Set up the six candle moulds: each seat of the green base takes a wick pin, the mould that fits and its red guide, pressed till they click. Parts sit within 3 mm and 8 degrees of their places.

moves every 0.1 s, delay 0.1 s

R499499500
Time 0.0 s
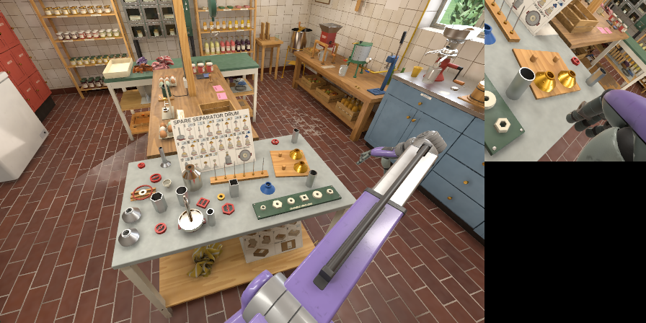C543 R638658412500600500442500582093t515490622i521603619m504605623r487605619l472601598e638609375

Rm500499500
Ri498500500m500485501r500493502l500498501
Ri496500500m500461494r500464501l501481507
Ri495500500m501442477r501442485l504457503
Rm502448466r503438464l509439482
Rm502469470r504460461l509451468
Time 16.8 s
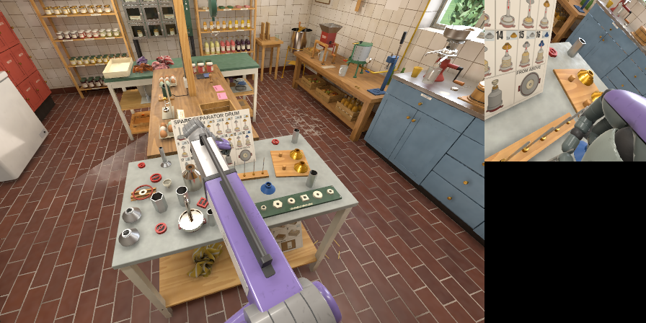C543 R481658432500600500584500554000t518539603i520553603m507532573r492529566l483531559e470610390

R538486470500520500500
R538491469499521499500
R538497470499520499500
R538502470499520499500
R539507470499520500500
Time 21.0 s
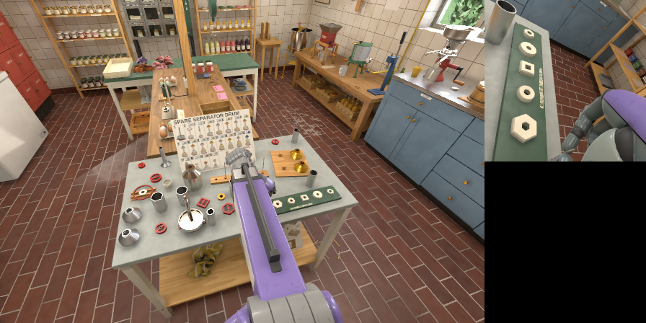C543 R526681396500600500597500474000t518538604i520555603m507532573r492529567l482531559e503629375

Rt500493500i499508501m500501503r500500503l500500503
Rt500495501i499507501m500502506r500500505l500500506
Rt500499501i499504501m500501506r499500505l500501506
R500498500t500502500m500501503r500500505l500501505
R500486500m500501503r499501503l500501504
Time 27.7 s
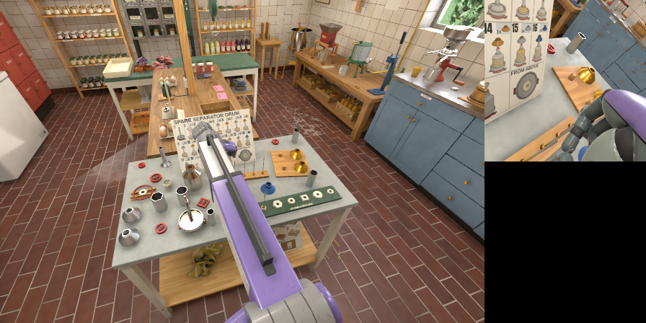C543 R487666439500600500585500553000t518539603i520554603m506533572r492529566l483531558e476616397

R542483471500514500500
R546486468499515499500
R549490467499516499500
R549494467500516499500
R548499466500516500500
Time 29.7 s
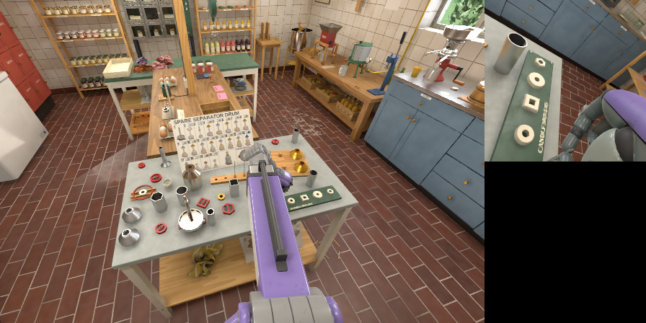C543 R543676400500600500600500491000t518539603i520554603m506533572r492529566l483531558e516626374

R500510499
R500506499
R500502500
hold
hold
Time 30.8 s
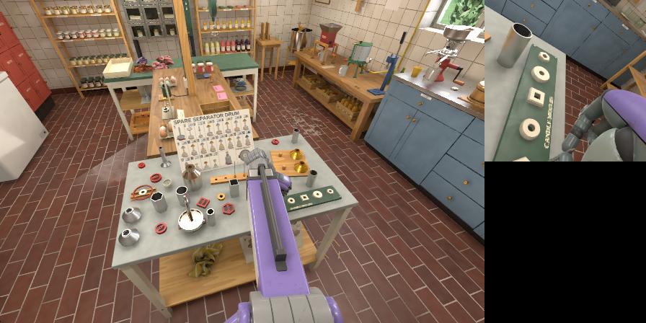C543 R543681400501600500600500491000t518538603i520555603m506533572r492529566l483531558e516629374

Rt500499500i500501500r499500500l501500500
Rt500498500i500501500r500500499l500500501
Rt500496501i500503501r500500499l500500501
Rt500494501i499507502m500501504r500500503l500500503
Rt500496500i499506501m500502508l500500505
Rt500499500m500502509l500499507
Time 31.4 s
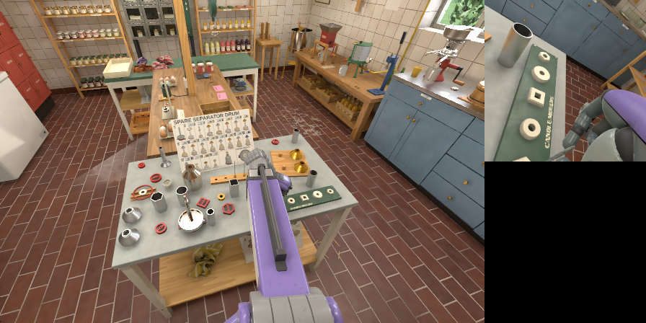C543 R543681400500600500600500491000t518533604i519561604m506534576r492529569l482531561e516630374

R500497500t500501500i499501500m500502508r500501503l500501507
R500486500m500501503r500501503
R498475503500498501500t500501500m500501503r500501503l500502504
R487477514500492501500m500501503r499501503
R475486527500486500500r499501503l500501502
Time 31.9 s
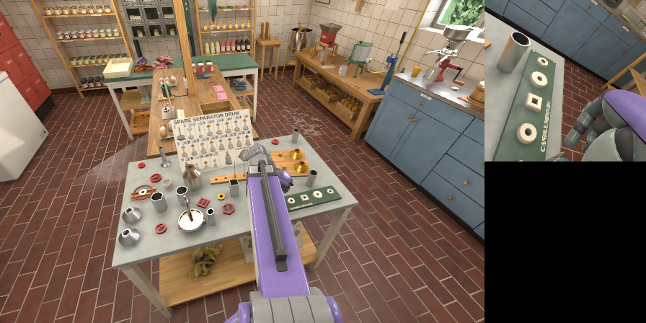C543 R541674403500600500600500496000t518534604i518562604m507536584r492531574l482532567e515623375

R467495534500483499500m500501502r500501503l500501502
R465500535500482500500m500500502
R465501535500481500500r500500502l501500501
R465500534501481501500l501500502
R464499534501481501500l501500501
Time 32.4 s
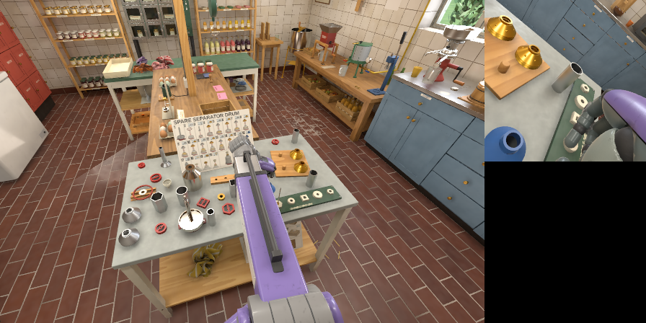C543 R523673420501600499596500528000t518534604i518562604m507536587r491531578l482532570e502623385

R463499534501481501500
R462498533500481500500
R462497532500481500500
R461496532501481501500
R462497530501482501500
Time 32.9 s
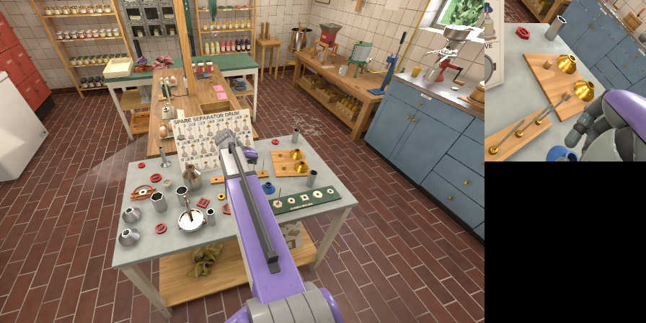C543 R503672438501600499582500558000t518534604i518562604m507536587r491531579l482532570e489622395

R469500525501485501500
R478504518501489501500
R488504509501494501500
hold
hold
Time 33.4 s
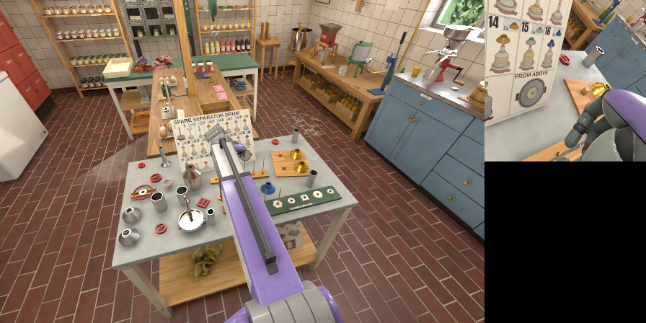C543 R493673446500600500571500571000t518534604i518562604m507536587r491531579l482532570e483622399

hold
hold
R500507499
R500514499
R501518499
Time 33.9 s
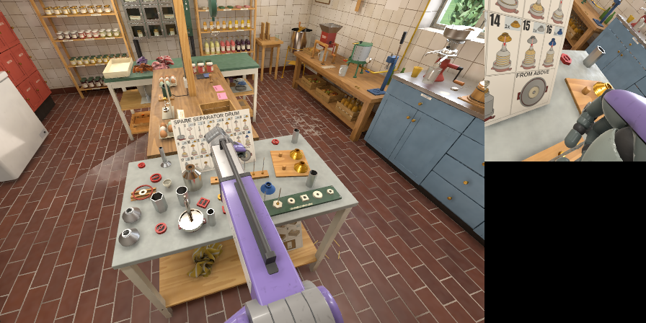C543 R493676446500600500571500570000t518534604i518562604m507536587r491531579l482532570e483625399

R501517499
R501515499
R500510499
R501505499
hold
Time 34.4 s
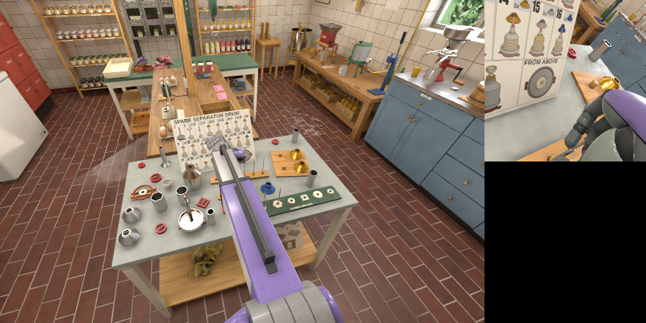C543 R493683445500600500571500570000t518534604i518562604m507536587r491531579l482532570e484631399

hold
R500499500t499502500i500498500
Rt500505500i501495499
hold
Ri501495499
Ri501495499
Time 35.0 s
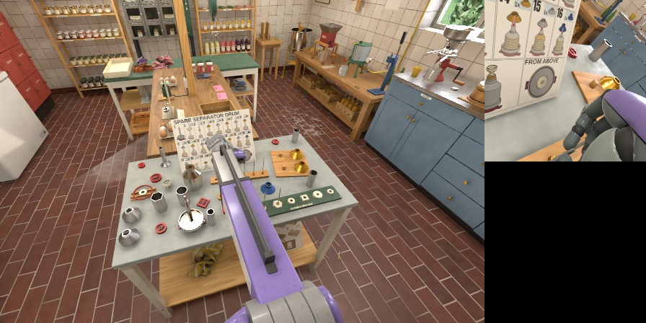C543 R493683446500600500571500570000t518539604i519557604m507536587r491531579l482532570e484631399

Rt500501500
Rt500498499i500499499r500500499
Rt500501498i500498498m500499497r500499497l501499498
Rt500502498m500498496r500499496l501499496
R501496499t500504498i500497498m500498496r500499496
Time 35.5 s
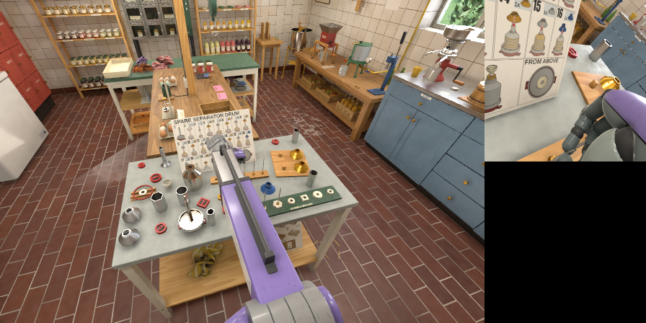C543 R493683446500600500571500570000t518538603i520554602m507535585r491531577l482532568e484631399

R501493499m500498496r500499496l502499496
R501494499t501504499i501497499m500498496r500499496l501500496
Rm500498496r500499496l501500496
Rm500499496r500499496l501500497
R500499500i500496498m500499496r500499496l501500497
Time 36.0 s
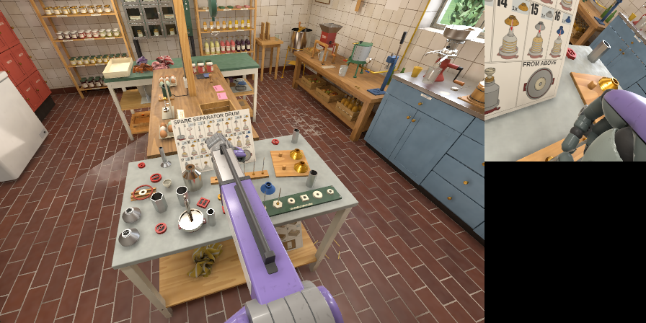C543 R493681445500600500571500570000t518539603i520554603m507532579r492529571l483531562e484629399

Rr500499496
R500493500m500500497r500499496l500500498
R501484499
R501477499
R501476499m500501498r500501498
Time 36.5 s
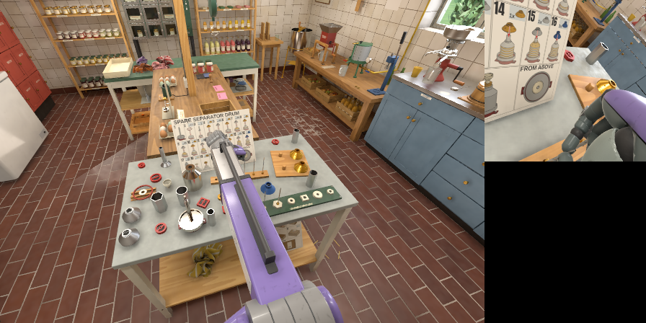C543 R493676445500600500571500570000t518539604i520554603m507532575r492528567l483531559e484625399

R500481500
R500490500
hold
R501499499m500500499r500500497
hold
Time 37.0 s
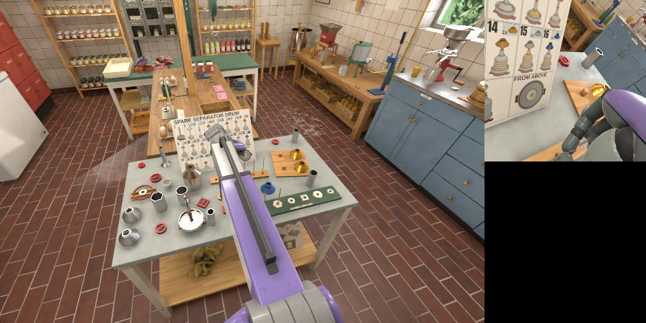C543 R493671446500600500571500570000t518539604i520554603m507533573r492529567l483531559e484621399

hold
hold
R503497498
R506494496
R514490492500503500500
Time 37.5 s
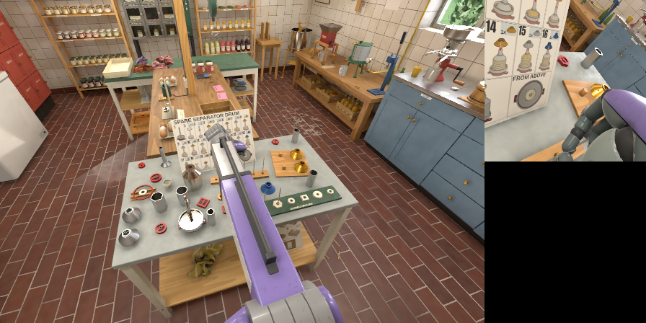C543 R494670445500600500571500570000t518539604i520554603m507533572r492529566l483531558e485620398

R521487487500507500500
R532486480500512500500
R539488475500516500500
R545491472499519500500
R549493470499519500500
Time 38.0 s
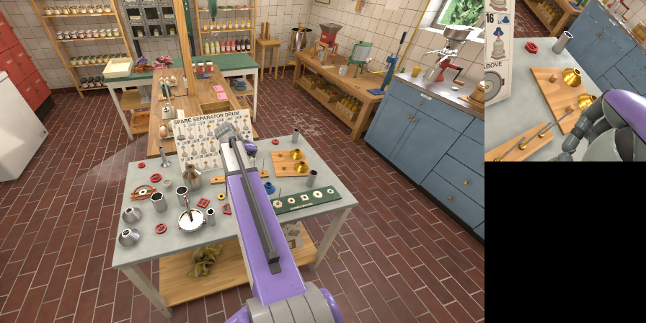C543 R510664435499600500585500553000t518539604i520554603m507533572r492529566l483531558e495615392

R551496469500519499500
R551498469500519499500
R551500469499520499500
R550502469499520500500
R550505469499520499500
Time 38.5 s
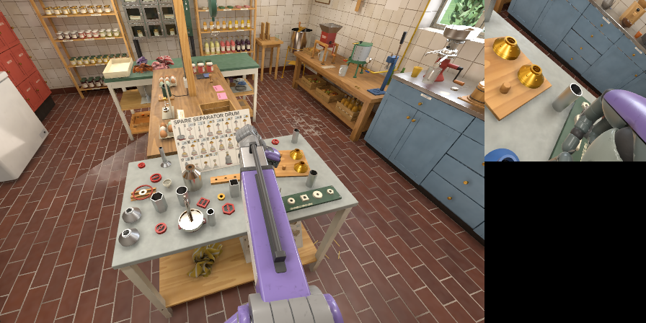C543 R536664419499600500598501521000t518539604i520554603m507533572r492529566l483531558e513615384

R549508470499519499500
R544513473499518499500
R538518477500517499500
R527521483500511499500
R517521490
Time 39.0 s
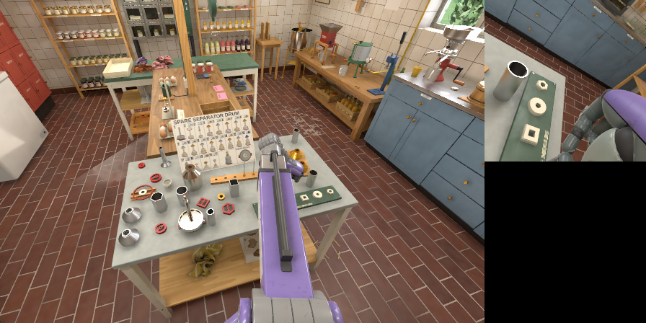C543 R557671407500600501600500493000t518539604i520554603m507533572r492529566l483531558e528621380

R509516495499501500500
R503510498
R501504499
Rt501504497i501497498
R500500500
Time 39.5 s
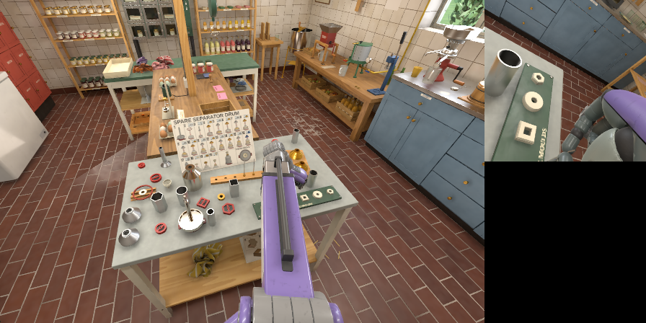C543 R559676405500600500600500492000t518539604i520554603m507533572r492529566l483531558e530625379

hold
hold
R500501499
R500502500
R500503501
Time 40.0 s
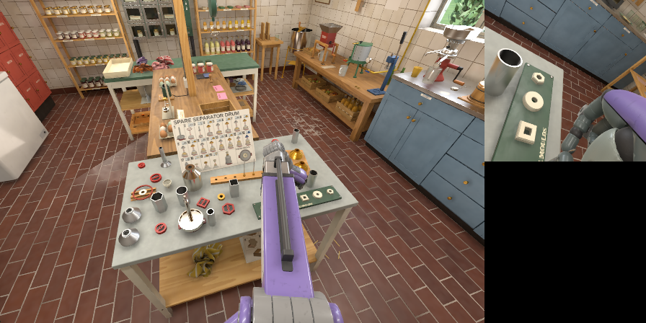C543 R559677405500600500600500492000t518539603i520554603m507533572r492529566l483531558e530626379

R500503501
R500505500
R500506500
R500504500
hold
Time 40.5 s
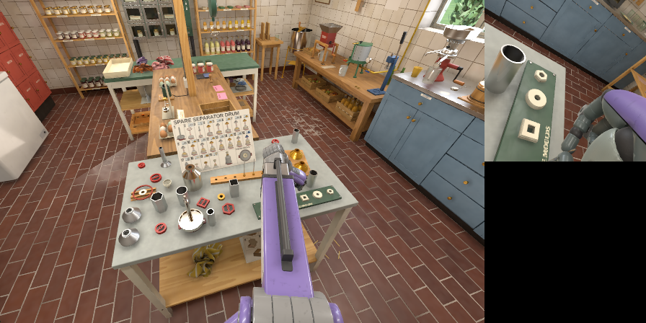C543 R559680406500600499600500492000t518539603i520554603m507533572r492529566l483531558e530628380

hold
R500503499
R500505499t500503499i500498499r500500499
R500504500t500501500i500499500
Rt500499500i500501500r499500500l500500499
Rr499500500l500500499
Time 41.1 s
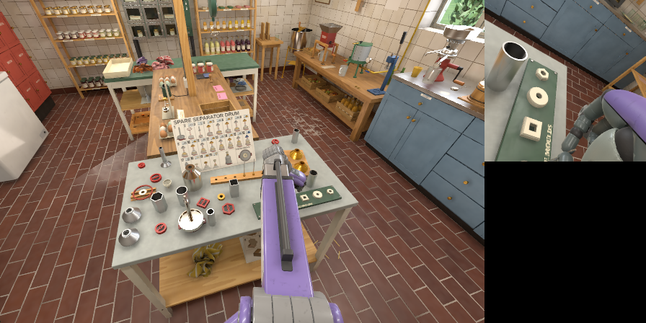C543 R559681406500600500600500492000t518539604i520554603m507533572r492529566l483531558e530629380

R500500499t500499500i500501500r500500499l500500501
Rt500499500i500501500r501500500l500500501
Rt501496501i500503501
Rt500493501i499507501m500501504r500500503l500500504
Rt500495501m500502508l500501505
Rt500499500i499504501m500502511r499502506l500501508
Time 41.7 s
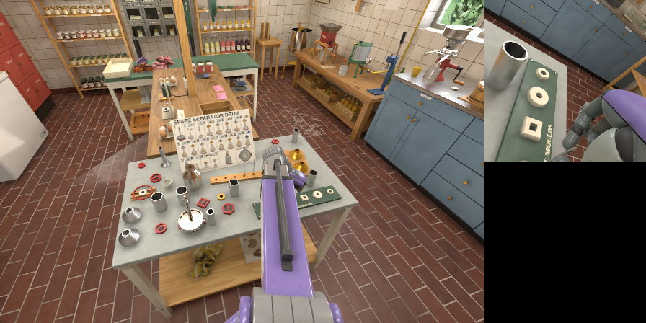C543 R559681406500600500600500492000t518532604i519561604m507534576r492529568l482531561e530629379

R500497500i499501500m499502509r499502506l500501505
R500486500t499502499m499502506r499502505l500501504
R497475502501499500500t499501500l500501502
R485477513501493500500m500501502r500501503l500501502
R472487525500486500500l500501502
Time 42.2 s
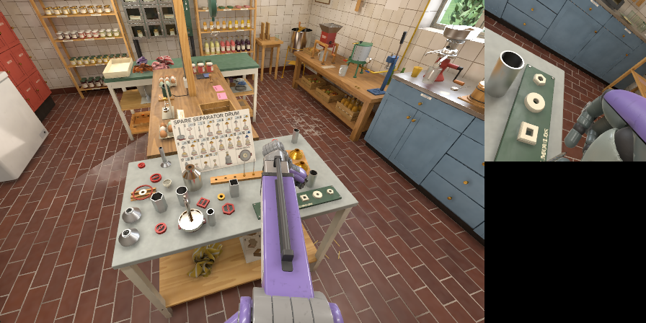C543 R557674408500600500600500496000t517534604i518562604m506536585r491531575l482532567e528623380

R465495533500482500500r500500502l500500502
R462499534500481500500m500500501r500500502l500500503
R461501533500481500500
R461501532500481500500
R460500532501481500500
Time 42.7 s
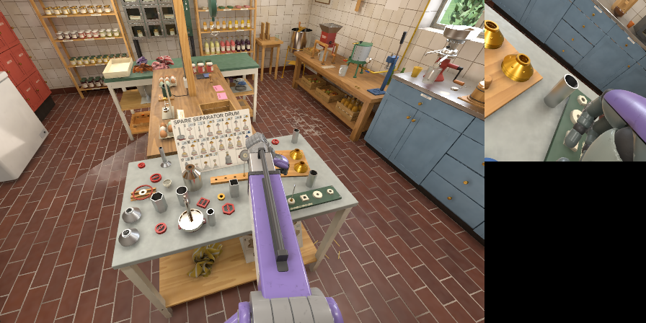C543 R538673425501600499596500528000t517534604i518562604m506536587r492532578l482533570e514623389

R459498531501481501500
R459497531501481501500
R459497530501481501500
R457496530500481501500
R458497528500481501500
